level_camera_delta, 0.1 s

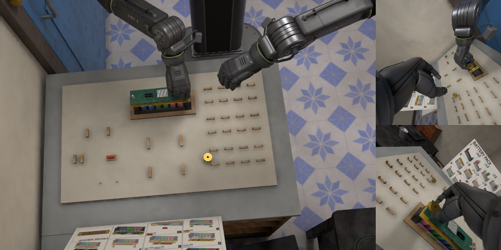R -79 1247 530, 0 100 0, 20 0 -98, 10, tips 10 24 105, 15 55 106, 6 38 58, -8 35 52, -18 33 47. L 48 1081 482, -12 98 -13, 96 15 23, 13, tips 12 -21 105, 13 -57 105, 6 -37 62, -8 -34 55, -18 -32 50. Base. Camera 1364, -5 95 32, 100 6 0

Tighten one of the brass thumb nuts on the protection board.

R501500501500500500490t505498500i498500500m500500499r500500500l500500500 L500500500500500500499t500500500i500500500m500500500r500500499l500500500 B500500500
